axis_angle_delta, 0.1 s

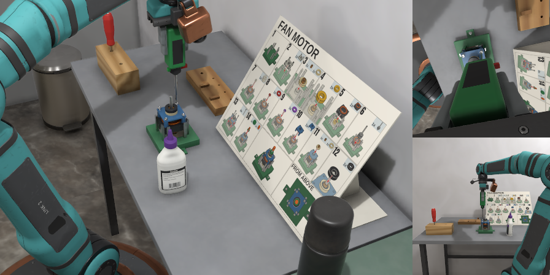R 428 93 256, 0 0 -100, 96 -27 0, 42. Camera -248 -828 889, 50 60 -62, 77 -64 0

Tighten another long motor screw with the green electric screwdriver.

position: 0.0 0.0 -0.7; gripper: 2.8
